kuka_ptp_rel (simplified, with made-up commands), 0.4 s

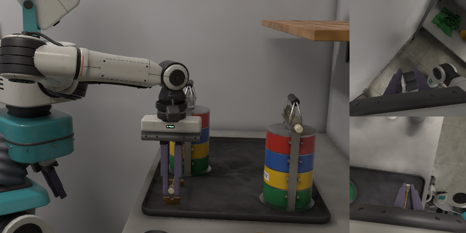R joints 70 143 -79 119 -77 81 -63, 94 -580 874, 0 0 -100, -64 77 0, 14. L joints -46 8 -10 134 7 -68 9, 211 158 589, 29 -21 -93, -6 -98 21, 40. Torso joints 267. Base. Camera -541 -1242 1265, 68 70 -24, 72 -70 0

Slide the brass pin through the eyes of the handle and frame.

R: PTP_REL {A1 -4.31, A2 -0.91, A3 16.96, A4 -7.34, A5 8.83, A6 12.78, A7 -1.32}
R: GRIP(0.0)
L: PTP_REL {A1 -0.02, A2 0.01, A3 0.01, A4 0.16, A5 0.01, A6 -0.14, A7 0.01}
SET_torso({t1 -0.8})
